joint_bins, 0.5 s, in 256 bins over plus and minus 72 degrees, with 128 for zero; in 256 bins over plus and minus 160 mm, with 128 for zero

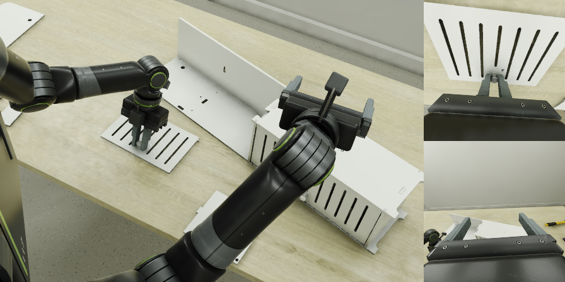R joints 42 -17 97 25 -73 153, 648 90 485, 62 72 -29, 76 -65 0, 110. L joints 10 33 63 42 -92 -152, 386 455 22, -22 -19 -95, 66 -75 0, 17. Torso joints 842. Camera 242 -442 1096, 23 61 -76, 95 -30 5

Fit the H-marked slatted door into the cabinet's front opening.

128 128 128 128 128 128 255 124 130 141 128 127 134 0 128
